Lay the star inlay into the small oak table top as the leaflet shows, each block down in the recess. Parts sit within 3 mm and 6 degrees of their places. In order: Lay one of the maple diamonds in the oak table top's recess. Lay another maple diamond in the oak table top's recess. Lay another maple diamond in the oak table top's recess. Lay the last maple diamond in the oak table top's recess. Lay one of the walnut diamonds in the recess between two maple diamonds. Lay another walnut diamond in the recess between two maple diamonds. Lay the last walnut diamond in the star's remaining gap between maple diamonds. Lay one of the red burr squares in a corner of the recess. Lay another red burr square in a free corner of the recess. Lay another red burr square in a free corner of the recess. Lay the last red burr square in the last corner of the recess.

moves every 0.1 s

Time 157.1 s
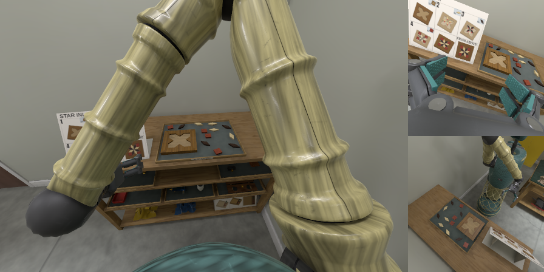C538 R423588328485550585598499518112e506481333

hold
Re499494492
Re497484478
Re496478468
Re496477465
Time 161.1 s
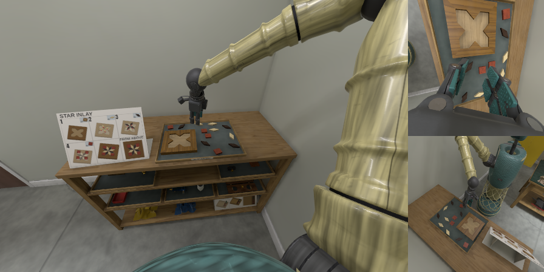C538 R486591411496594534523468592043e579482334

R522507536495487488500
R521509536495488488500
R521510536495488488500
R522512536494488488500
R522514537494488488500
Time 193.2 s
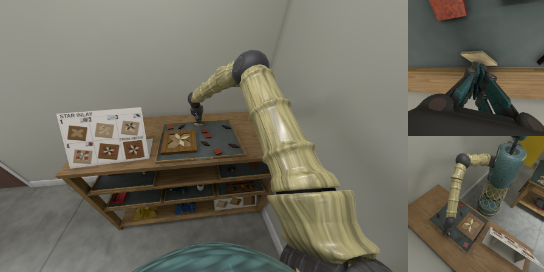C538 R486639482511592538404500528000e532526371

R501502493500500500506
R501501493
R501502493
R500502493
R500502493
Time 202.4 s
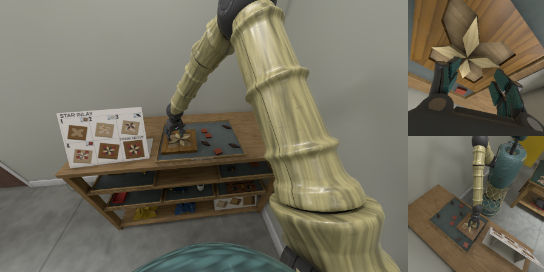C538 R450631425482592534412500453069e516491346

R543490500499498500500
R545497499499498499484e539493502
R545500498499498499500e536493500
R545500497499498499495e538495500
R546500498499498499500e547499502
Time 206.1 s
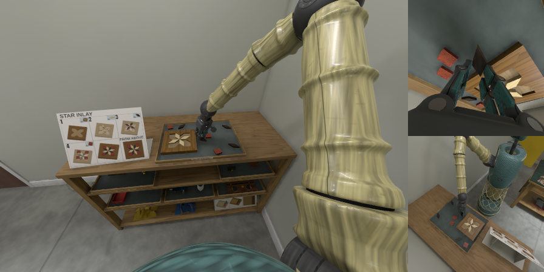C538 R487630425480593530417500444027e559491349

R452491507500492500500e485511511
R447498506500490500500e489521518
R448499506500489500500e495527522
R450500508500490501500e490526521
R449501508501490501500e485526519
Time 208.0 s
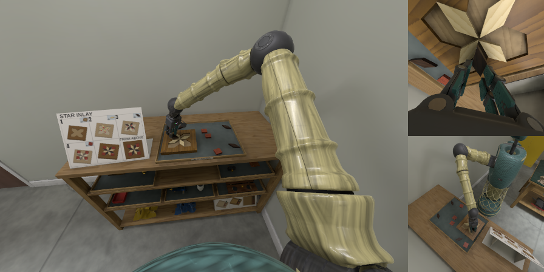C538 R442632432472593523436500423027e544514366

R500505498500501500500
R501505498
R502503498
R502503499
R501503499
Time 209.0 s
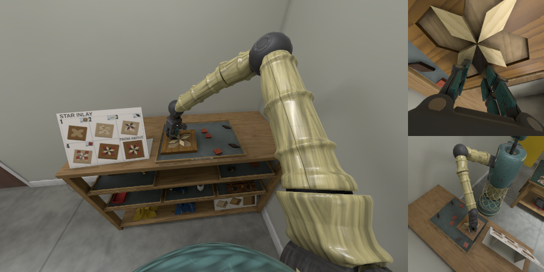C538 R442635431472593523436500423035e544515367

hold
hold
R501493502
R501488505500502500500
R503486513500507500500e495492495
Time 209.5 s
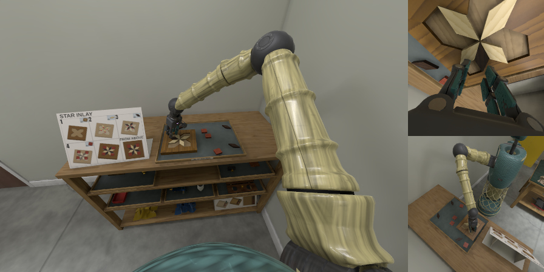C538 R443632433473593524434500425035e544514366

R504489520500513500503
R504492525501516500500
R506497524501518500504
R506499523501518500500
R505499521501518499500
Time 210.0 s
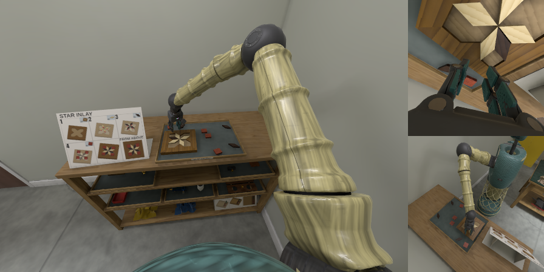C538 R446629445481593532414500449040e536511364

R505499520501518499500e474496495
R505500521501518500503e475497495
R505500520501518500500e477500497
R505500519501518500500e478502497
R506501519501517500500e478504498
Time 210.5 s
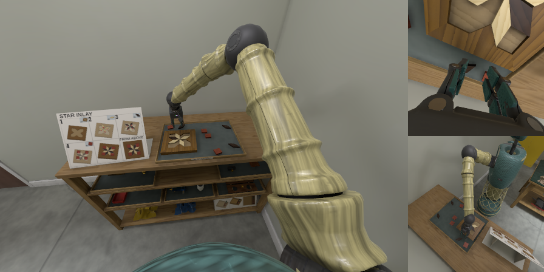C538 R448629455492593537403500478043e524510362

R506501520501517500500e478506499
R505501520501518500500
R506502521501518499500
R506503522501517499500
R506505522501516500500
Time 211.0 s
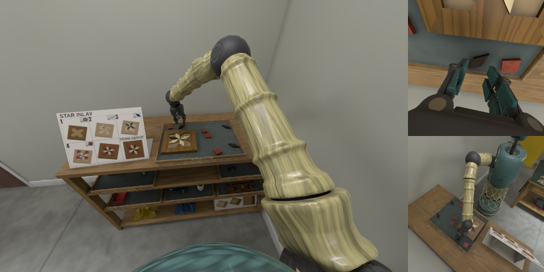C538 R452630468505592538401500513043e514516364

R504507516501511500500
R503507510501506500500
R501504505501503500500
R501503502
hold
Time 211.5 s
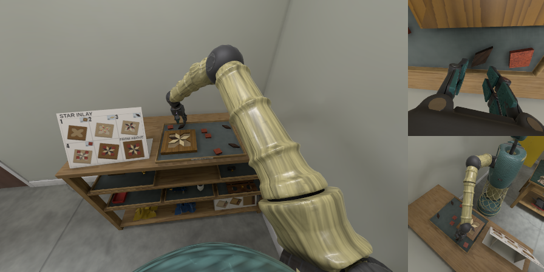C538 R454633472509592538402500522043e510522365

hold
hold
R499499499
hold
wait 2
R499507502500502500500
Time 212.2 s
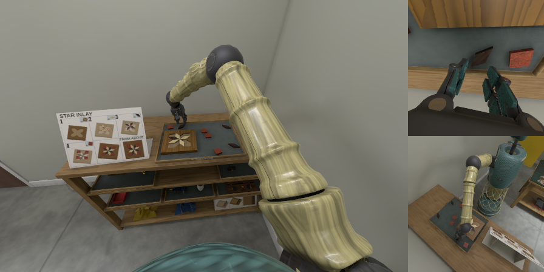C538 R453633472509592538402500522043e510522365

R499514504500504500500e490512503
R499515503e491510502
R499510500
R501505499
R501502500500500500500
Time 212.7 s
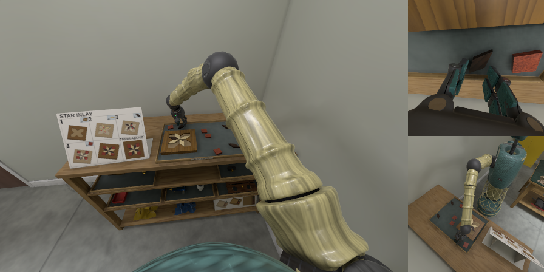C538 R453639473510592538403500525043e507526367

R500501500
hold
R500499500500500500460
R500499500500500500460
R500500500500500500460
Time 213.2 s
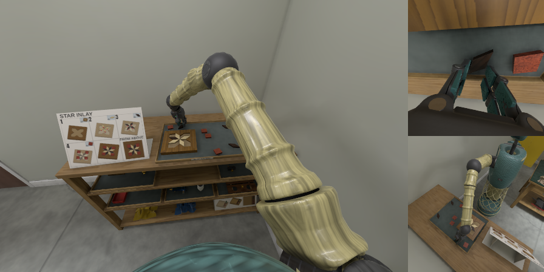C538 R453639473510592538403500525028e507526367

R500500500500500500472
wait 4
R500501500
hold
hold
R501494499
R501486496
R501477488500497500500
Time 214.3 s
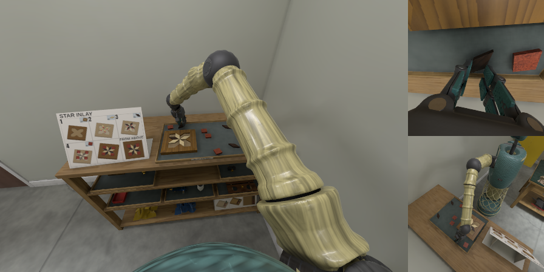C538 R454637473510592538403500525027e508524366

R502475478500494500500e510468487
R503480469500491500500e513464484
R504489463499489500500e516466485
R505496462499487500500e516470487
R505500462499487500500
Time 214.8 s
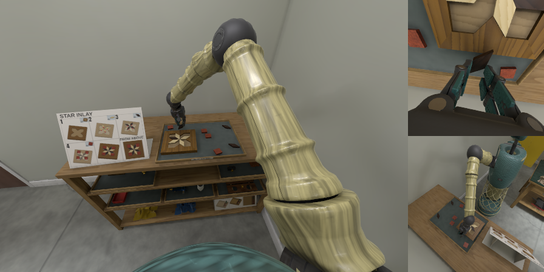C538 R455629457503592540400500508027e515506358

R505502461499488500500
R504503463499489500500
R503505471500492500500e505486490
R502507482500495500500e499493493
R501505491e498498497
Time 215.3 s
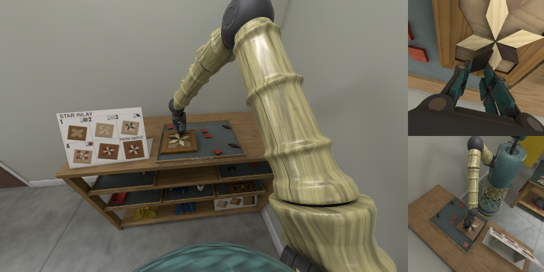C538 R457631440496592540400500490027e519497352

R501504497e499500500
Re499501501
hold
R499500499
hold
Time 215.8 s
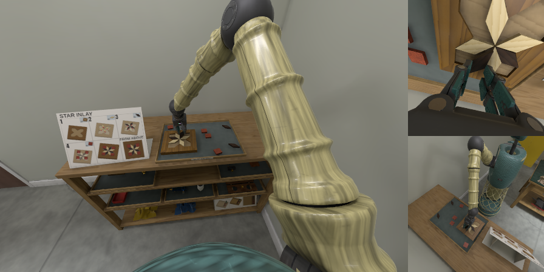C538 R457632439496592539400500490027e519497352

hold
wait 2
R499502500
R499505500
R499505499
R499503498
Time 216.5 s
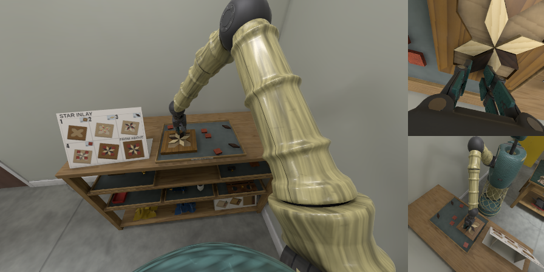C538 R457634439496592539400500490027e518498352

R500502498
R500502499
hold
R500501500500500500510
R500500500500500500507
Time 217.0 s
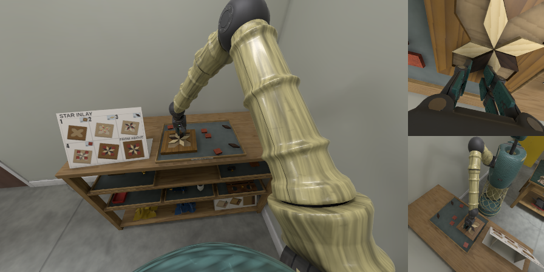C538 R457635439496592539400500490028e517498353

hold
hold
hold
hold
R502493499
R506487498500502500500
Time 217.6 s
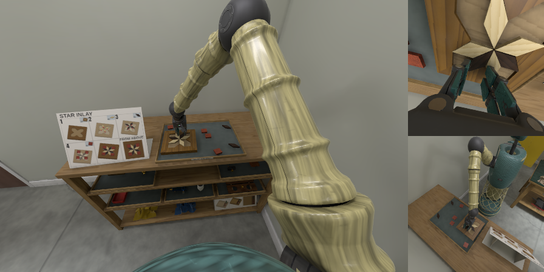C538 R457634439496592539400500490035e518498352

R519485495500507500500e505485490
R531488493499513500503e502482486
R536492492499516500500
R536498492499517500500
R535500492500518500500
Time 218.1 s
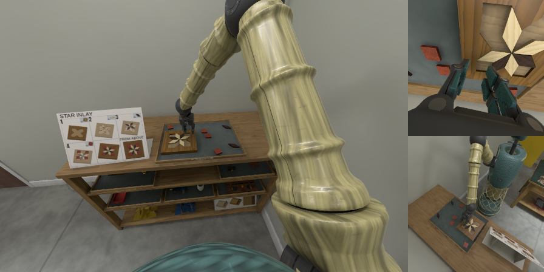C538 R473629435504592538401499513038e520490346

R534500493500518499500e492491489
R531499492499518499500e493492490
R530500492499518500500e495494492
R530500493499518500503
R529500493500517500500
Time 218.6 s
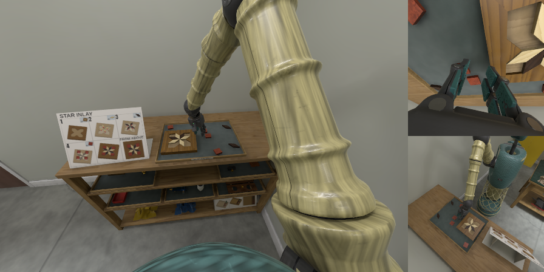C538 R490629431516593534411499545041e517485341

R527500492500517499500
R527500492499518499500e496497496
R527499493499518500500e498497497
R527500493500517500500
R527500493500517500503
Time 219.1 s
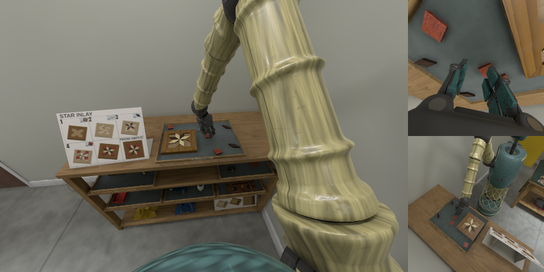C538 R505629427526593527430499572041e516484339

R526499492499518500500e510499502
R527499492499518500500e517499504
R528500492499518500500e515499503
R528500491500517500500e515500503
R527499491500517499500e522500504
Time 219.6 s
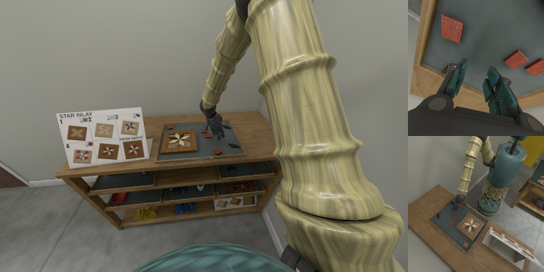C538 R518629423531593517455499589044e523483340

R529499491499517499500e521500504
R531501491499518500500e517500503
R531501491500518500500e525500504
R531501490500517500500e528500504
R534503489499517500500e522501503
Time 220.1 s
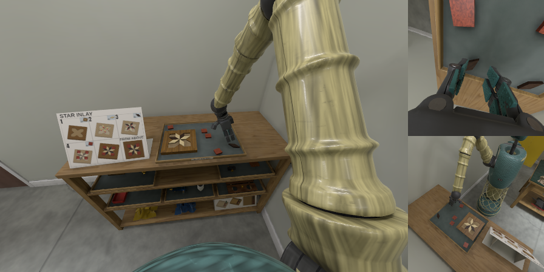C538 R536629417535594505489499599044e537483342

R534506490499516500500e516502503
R524508493500511500500
R514508495500506500500e513504505
R507506497e514505505
Re512503503
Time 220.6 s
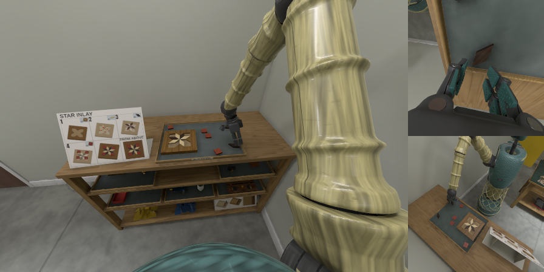C538 R548633413535594498507500600044e545484344

R500501500
R499500500500500500500
hold
hold
hold
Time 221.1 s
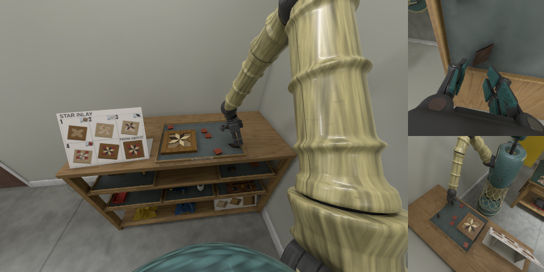C538 R548634414535594497507500600044e547485344

R498507501
R497514502500501500500
R498515502
R499510501
R500506499
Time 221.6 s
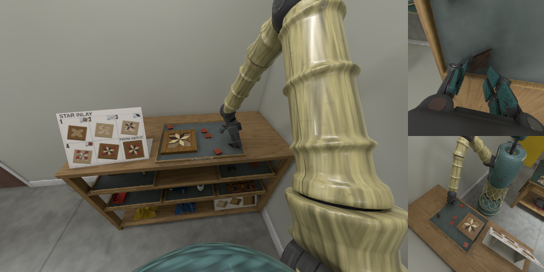C538 R547639414535594497508500600044e545488348

hold
R500501500
R500500500500500500460
R500500499500500500460
R499499499500500500461
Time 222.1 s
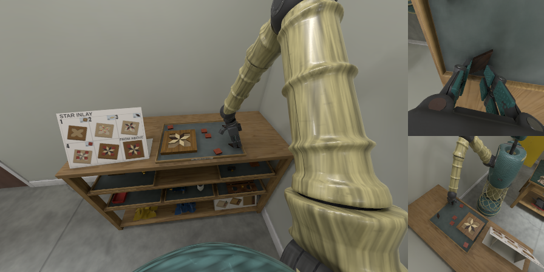C538 R548640414535594497508500600028e545489348

hold
hold
R500500500
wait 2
R499493500
R497485500500499500500
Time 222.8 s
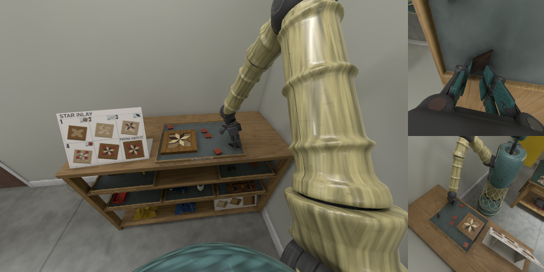C538 R547639414535594497508500600027e546488348

R487476500500494500500e496486487
R476473501500489500500e491485485
R466479502500486499500
R463490502500484500500
R464497503500482500500
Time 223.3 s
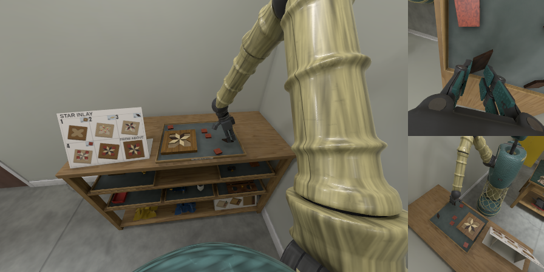C538 R534629415535594504488500599027e542482342

R466500503500482500500e487499498
R467500502500482501500e487499498
R467499502500482501500
R469499502500482500500
R470500502500482500500
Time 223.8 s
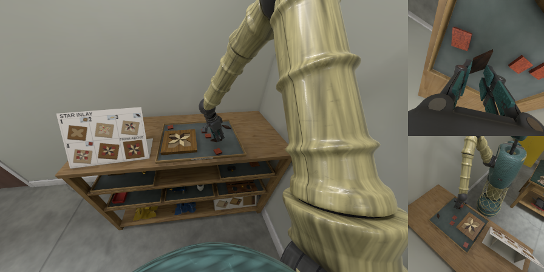C538 R516629417532593515455501589027e535482341

R470500502500482501500
R471500501500482501500e493500499
R471500501500482501500
R470500501500482500500
R470500501500483500500
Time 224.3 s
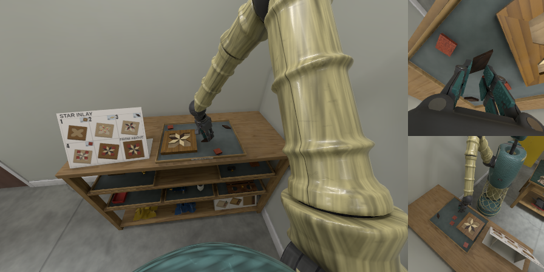C538 R502629418525594524430501572027e532483342

R470500502500483501500
R470500502500482501500e497502502
R470500501500482501500
R469499501501482501500
R468499501501482501500
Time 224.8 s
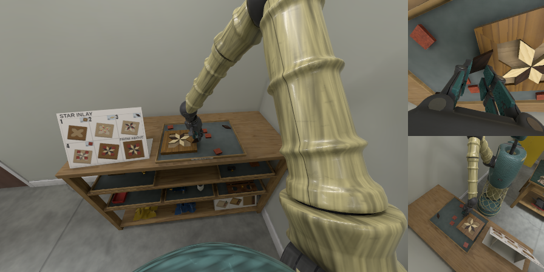C538 R484629419515594532409500542027e530485344

R467500500500482500500e497506505
R466500500500482500500e496507506
R464500500500482501500e497508507
R463500500500482501500
R461502500500483501500
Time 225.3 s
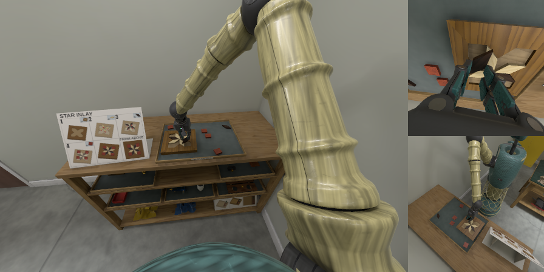C538 R465629420503594535400500509027e528489347

R461504500500485500500
R470505500500489500500e490510508
R481506499500493501500
R491504499
R498504500500499500500
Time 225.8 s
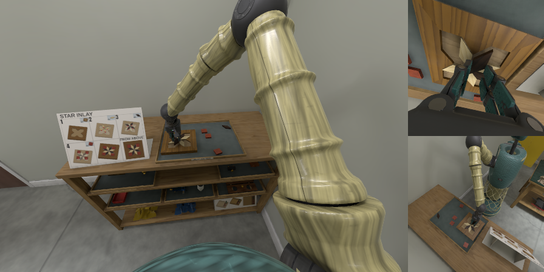C538 R451632420497594535400500491027e525495352

R500502500
R500500499500500500500
R500499499
hold
hold
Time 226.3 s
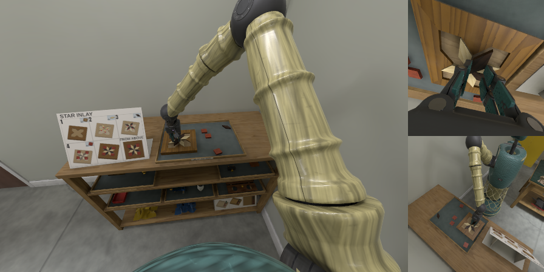C538 R451632420497594535400500491027e524495352

hold
hold
R500504500
R500507501
R500507502
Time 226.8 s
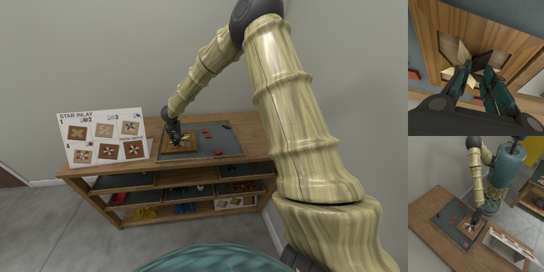C538 R451634420497594535400500491027e524496352

R501504502
R501502501
R500502501
R500502500
R500502500500500500510
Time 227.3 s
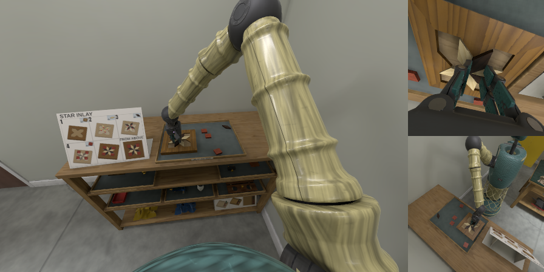C538 R451636420497594535400500491027e524497353

R500501500500500500507
hold
hold
hold
hold
R501493501
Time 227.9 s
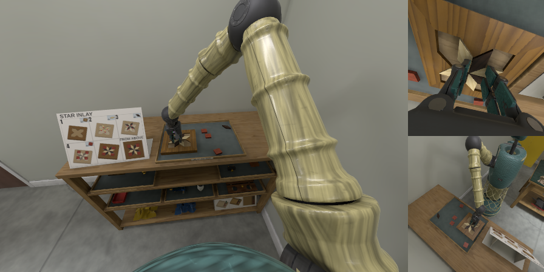C538 R451636421497594535400500491035e524497353

R506487503500502500500
R518485510501508500500e510491494
R530487516501513500503e510492494
R535492520500516500500e510495497
R537497521500519499500e507498500
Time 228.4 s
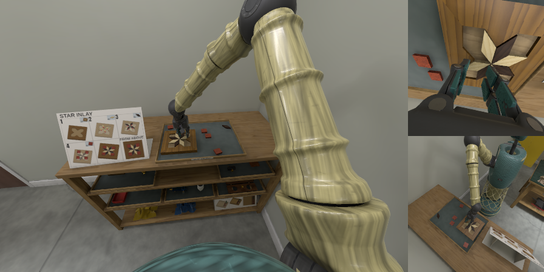C538 R463629427503594535400500508038e529493351

R535500520500520499500e503500501
R533500518500519499500e502501501
R532500517500519499500e501502501
R531499516501519499503
R530500515501519499500
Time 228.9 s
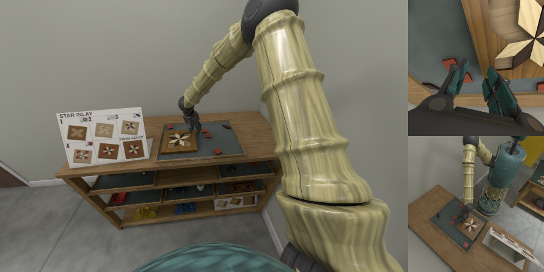C538 R481629436516593532410501543041e531494352

R528500515501519499500
R529500514500519499500e500505504
R528500514500519499500e500505504
R527500514500519499500e500506505
R526499514501519499503e501507506
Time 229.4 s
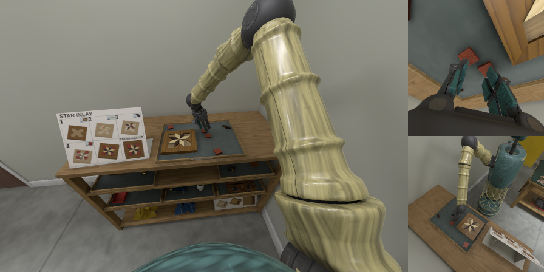C538 R497629444527593524430501572041e532497355

R527499513501519499500e502507506
R527500513500519500500e502508506
R528500513500519500500
R528500514501519499500
R528500514501519499500
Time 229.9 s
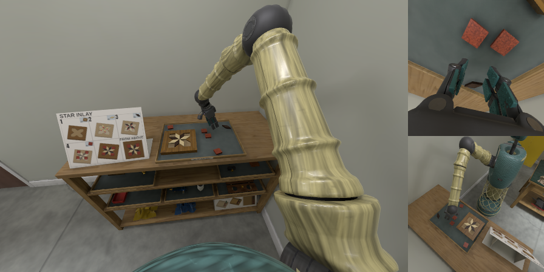C538 R513629452535593513464501593044e534502358

R528500514500518499500
R528500514500518499500e505513509
R530500515501519499500e504514509
R531500516501519499500e507516510
R533500517500519499500e511519512
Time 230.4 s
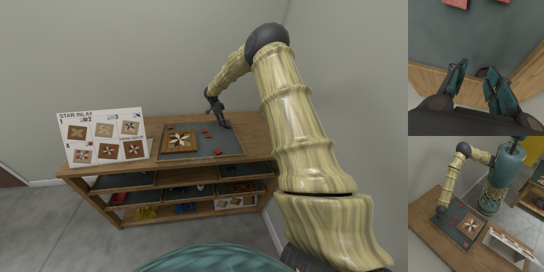C538 R530629460538593500499500600044e538510364

R533503518500518500500e521523514
R532506518501516500500e523524514
R525508513501511499500
R515508507500506499500
R505505502
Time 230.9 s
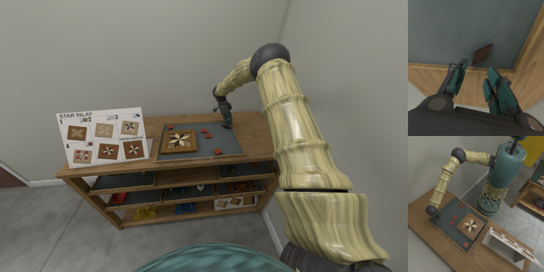C538 R543633467537592492520501598044e546521370

R501502500
R500501500501500500500
hold
hold
R499499499
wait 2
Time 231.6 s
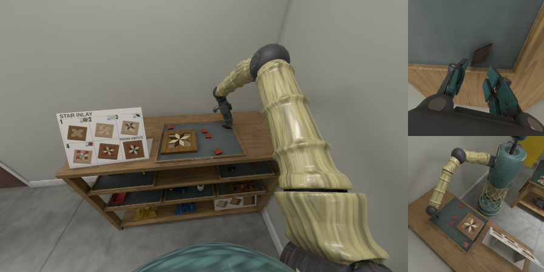C538 R543634467537593492520500598044e546521370

R499506499
R499513498
R499514498
R499510500
R499505500
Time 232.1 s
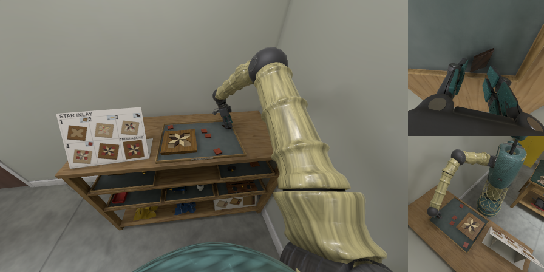C538 R542639467537592492520500598044e546524371

R500502499
R500501499
hold
R499499500500500500460
R499499500500500500460
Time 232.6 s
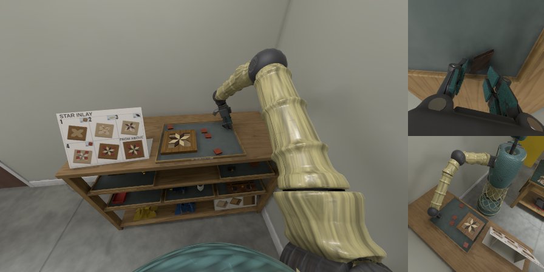C538 R542640467537593492520500598044e546525371

R500499499500500500460
R500500499500500500468
hold
hold
R499493499
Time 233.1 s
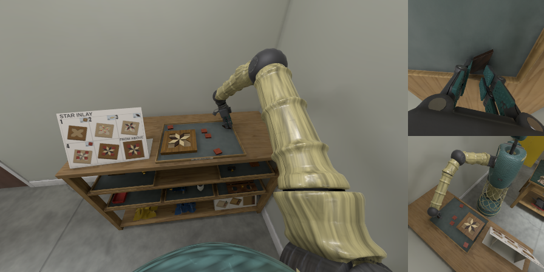C538 R543640467537593492520500598027e546525371

R496485498
R486476492500499500500e493482492
R475473485500497500500e488476489
R465480479500496499500e484476487
R459490476500496500500e481481489
